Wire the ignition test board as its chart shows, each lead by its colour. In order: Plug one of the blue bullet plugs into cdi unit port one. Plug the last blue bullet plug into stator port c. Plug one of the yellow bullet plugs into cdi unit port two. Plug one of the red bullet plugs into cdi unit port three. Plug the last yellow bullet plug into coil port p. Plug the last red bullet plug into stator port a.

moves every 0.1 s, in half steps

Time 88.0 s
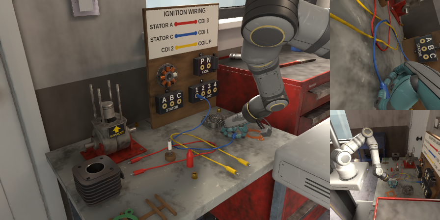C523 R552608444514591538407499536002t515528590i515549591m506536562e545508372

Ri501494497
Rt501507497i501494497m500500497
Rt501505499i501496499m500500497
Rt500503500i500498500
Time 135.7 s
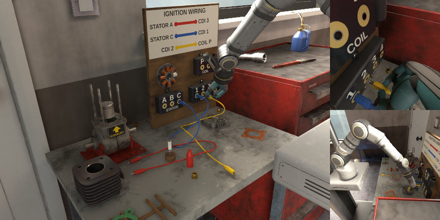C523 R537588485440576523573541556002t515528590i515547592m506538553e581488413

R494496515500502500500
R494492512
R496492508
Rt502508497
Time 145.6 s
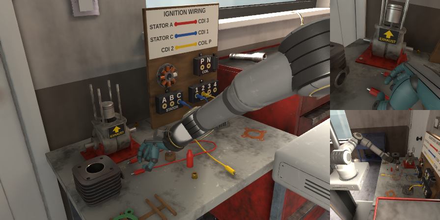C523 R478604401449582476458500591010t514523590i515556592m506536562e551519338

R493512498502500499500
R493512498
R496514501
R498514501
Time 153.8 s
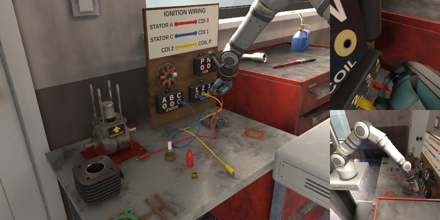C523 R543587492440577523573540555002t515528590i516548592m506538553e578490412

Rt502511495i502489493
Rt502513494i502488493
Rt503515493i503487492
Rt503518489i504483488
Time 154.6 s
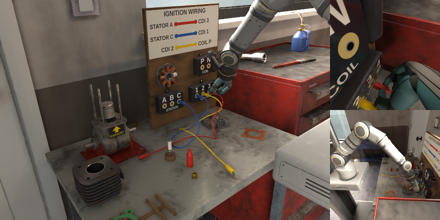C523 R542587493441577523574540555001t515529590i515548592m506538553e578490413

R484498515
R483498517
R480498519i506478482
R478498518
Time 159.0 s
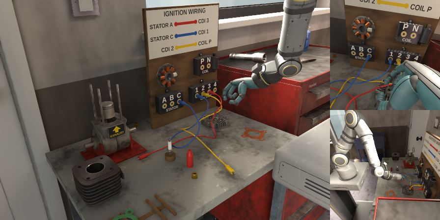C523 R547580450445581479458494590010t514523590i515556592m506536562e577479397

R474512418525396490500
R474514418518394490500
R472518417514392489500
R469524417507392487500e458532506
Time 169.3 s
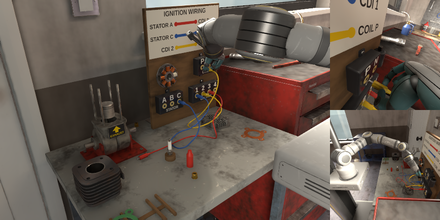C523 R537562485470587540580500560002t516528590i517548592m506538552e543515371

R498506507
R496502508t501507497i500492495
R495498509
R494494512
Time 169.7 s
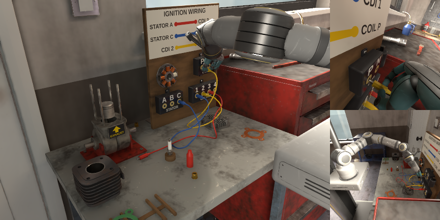C523 R536562486470586540580500560002t516528590i516547592m506538552e543516372

R496492511
R496492508
hold
Rt502509496
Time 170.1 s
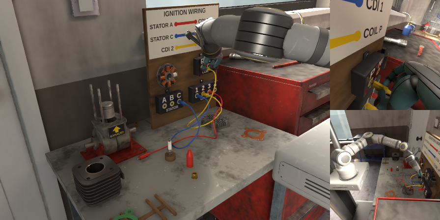C523 R536561487470586540580500560002t515528590i516548592m506538552e543516373

Rt502510495i502490493
Rt502512494i502488492
Rt503514493i503487491
R498500504t503520488i504481486
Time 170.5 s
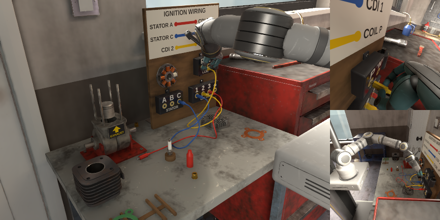C523 R536561487470586540580500560001t515529590i515547592m506538552e543516373

R495498507t504523486i505479483
R490498510t504523485
R486498514
R486500514i506478482
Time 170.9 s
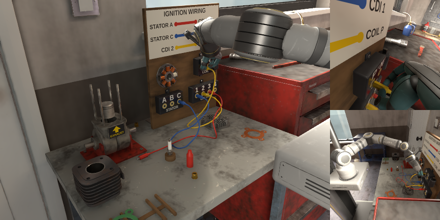C523 R535561488470587540580500560001t515529590i515548592m506538552e543516374

hold
hold
hold
R498500501
R503500497
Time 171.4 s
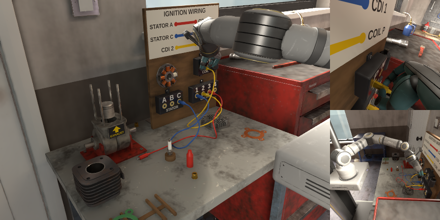C523 R534561488470587540580500560001t515530590i515548592m506538552e543516375

R505500496
hold
hold
hold
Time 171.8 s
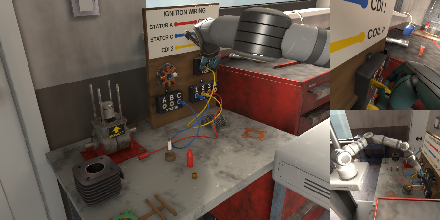C523 R535561488470586540580500560001t516529590i515548592m506538552e543516374

R503498500t502518490i504482487
R501498502t500506497i501493496
Rt500499500i500501500
R501496502t500499500
R503492497t501498500i500502500
R508484494t501498500i500502500
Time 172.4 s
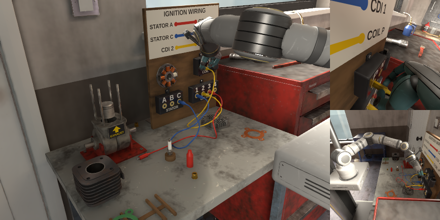C523 R535561488470586540580500560004t516527591i515550593m506538552e543516374

R515472483t500494500i499506499m500500501
R519462469t498496500m500499505
R519458441502496499500
R511464412503490500500m500500505e517472404
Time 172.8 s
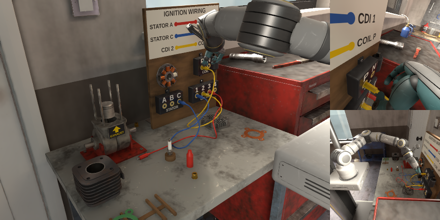C523 R537556483469586540580500560010t515523590i514555592m506537556e544512369

R483488390506472501500t499500500m500500505e526474383
R451516383508456501500m500500505e537472380
R422540388512438498500m500499504
R406552394513426494500
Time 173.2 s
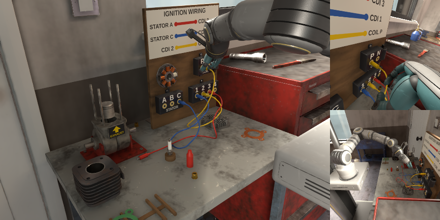C523 R529557464460584536563496578010t514523590i514556592m506537562e549507351

R398560403512416490500
R396564407512410483500
R392564408510408474500
R389560407508406468500
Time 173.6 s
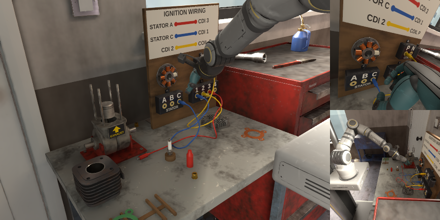C523 R513568448456587520519487597010t514523590i514556592m506536562e558492351

R384558408505408462500
R384558408501410460500
R387566412500418459500
R392576415498426460500
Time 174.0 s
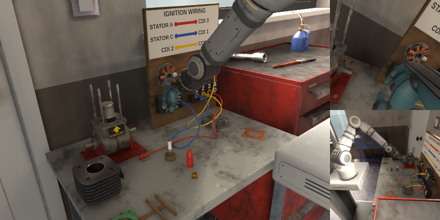C523 R497576434468595505474486595010t514523590i514556592m506536562e560486361

R405590425499442467500
R423600437498460476500
R448594455497478487500
R469580474498490494500
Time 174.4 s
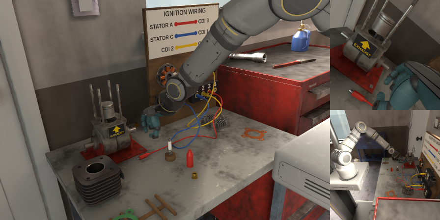C523 R483591423483598498448492585010t514523590i514556592m506536562e552496364

R487550490
R496526498
hold
hold
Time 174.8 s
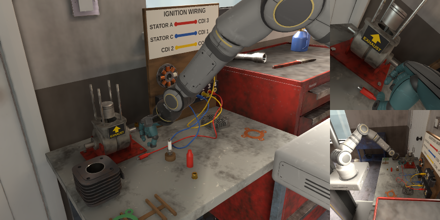C523 R482598421483599498446493584010t514523590i514556592m506536562e549500365

hold
R497516500
R493530498
R492546496
R492546496
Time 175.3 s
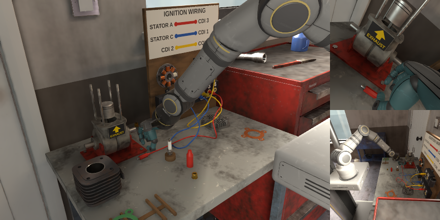C523 R481601421483599498446493584010t514523590i514556592m506536562e548503365

R496536498
hold
hold
hold
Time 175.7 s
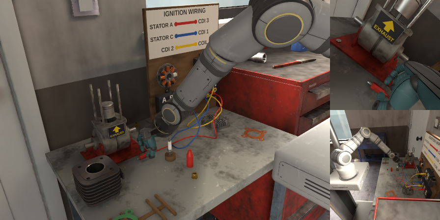C523 R480606420483599498446493584010t514523590i514556592m506536562e546506365

hold
R501500502500502500500
R500504503
R498510501
R498512501
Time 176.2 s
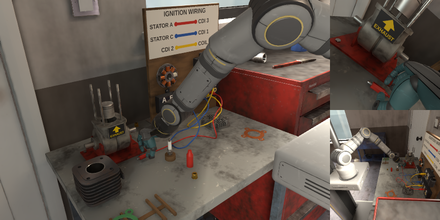C523 R480606420483599498447493585010t514523590i514556592m506536562e546507365

R500514500
R501514502
R501514502
R503514503
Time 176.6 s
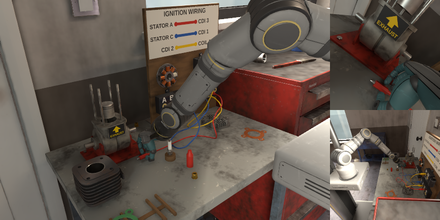C523 R479608420483599498447493585010t514523590i514555592m506536562e545509365

R501498502
hold
hold
R503498503
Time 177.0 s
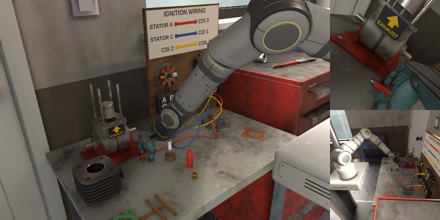C523 R479608420483599498447493585010t514523590i515555591m506536562e545509365

hold
hold
Rt500503500i500497500
Rt500505500i500495500
hold
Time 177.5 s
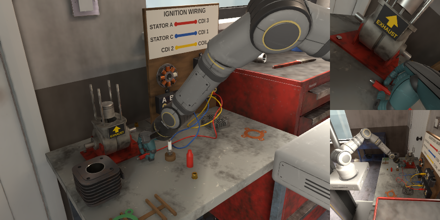C523 R480608420483599498447493585006t514526590i515552592m506536562e545509365

Ri500495500
Ri500495500
Rt500499500i500497500
Rt501503498i501495497m500500499
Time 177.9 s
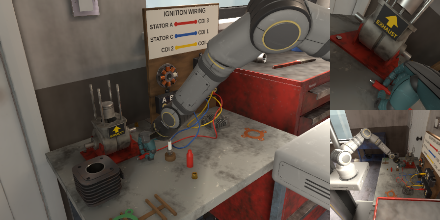C523 R480608420483599498447493585003t514527591i515549592m506536562e545509365

Rt501510494i502490493m500500497
R503498500t502514492i503487491
R501490502m500500497
R501480502t502514493i503486492m500500497
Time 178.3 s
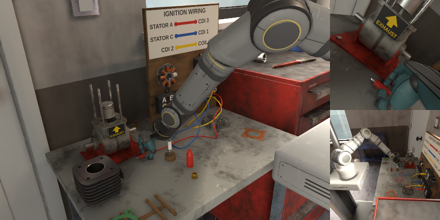C523 R480608420483599498447493585001t515529589i516548591m506536559e546508365

R501468502
R501458502m500500497
R501448502t501514493
R501444502
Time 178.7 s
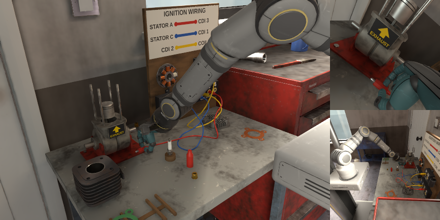C523 R480601420483599498447493585001t515529589i515547591m506536556e547505364

R501456502i503486491m500500498
hold
hold
Rm500501498
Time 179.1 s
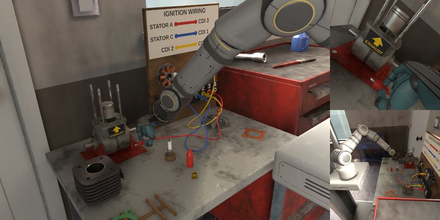C523 R480597420483599498447493585001t515529590i516547591m506537554e549501363

hold
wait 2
R505480503
R511460507500504503500t502516491i504485489
R528436521502520509500
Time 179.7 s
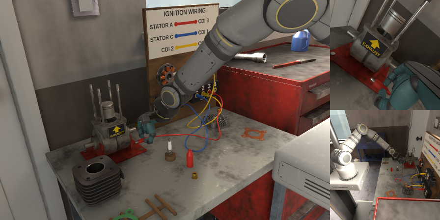C523 R480594421483598498448493585001t515529589i515547591m506537553e550500362

R546424535503540516500i504484489
R563430546502564524500
R570440551501582530500
R571452556498594530500
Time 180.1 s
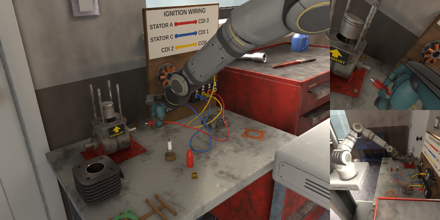C523 R490584428472596506480488597001t515529590i515547591m506537553e553500351

R568458555494598528500
R562466558491600520500
R559476560486602511500
R551492569482602500500
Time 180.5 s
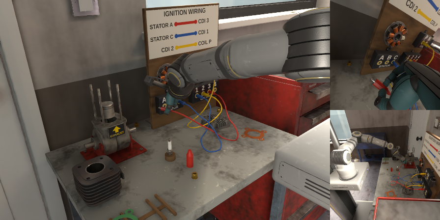C523 R499579437468593517534495594001t515529589i515547591m506537553e551516340

R542506580478600492500
R525526591476592486500
R509542596479580484500
R496548583484556487500
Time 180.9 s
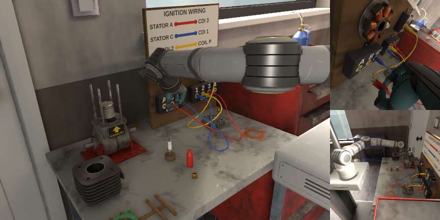C523 R503582449481597518572501570001t515529589i515547591m506537553e542526359

R489546563
R489530534
R493516516
hold
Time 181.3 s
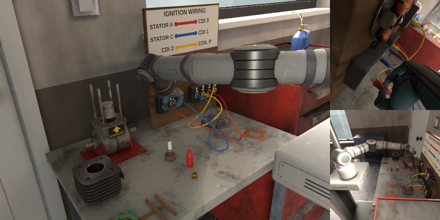C523 R502588457487598517580500559001t515529589i515547591m506537553e541531374

hold
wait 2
R497496503500500500500t501515492
R492492506
R490492510
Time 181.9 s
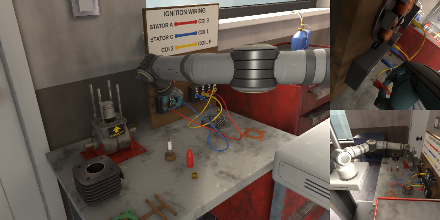C523 R501588457487598517580500560001t515529590i515547591m506537553e541531375

R490494510t501514493i503485490
R493496511
R492498509
hold
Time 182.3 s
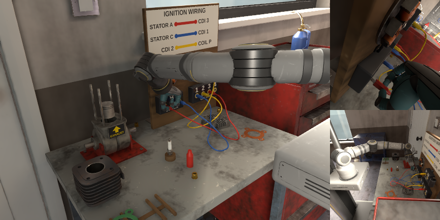C523 R500587459487598517580500559001t514529590i516547592m506537553e542531378

R495498507
hold
hold
R502500499
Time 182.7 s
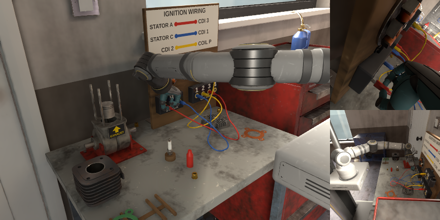C523 R500587459487598517581500559001t513529590i516548592m506537553e542532379

R509502492
R509502492
hold
hold
